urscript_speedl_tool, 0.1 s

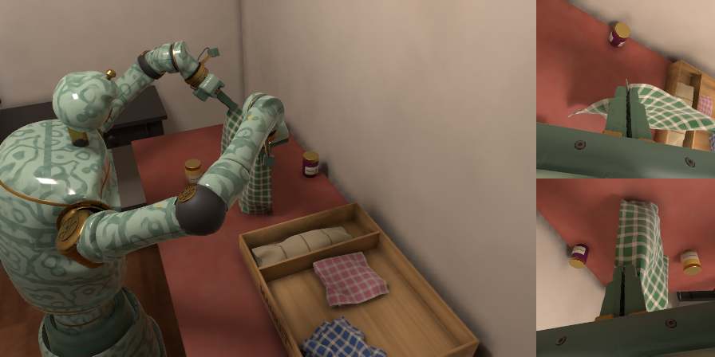R -13 647 970, 0 87 49, -94 17 -31, 2. L -110 598 1154, 66 75 11, 45 -27 -85, 2. Base. Camera 906, 0 60 80, 100 1 0

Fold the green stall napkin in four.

speedl(in_tool([-0.021, -0.010, -0.051, 0.08, 0.25, -0.08]), a=5) # right
rq_move(253) # right
speedl(in_tool([-0.030, -0.031, 0.050, -0.22, -0.02, -0.52]), a=5) # left
rq_move(253) # left
set_base([0.000, 0.000, 0.00])
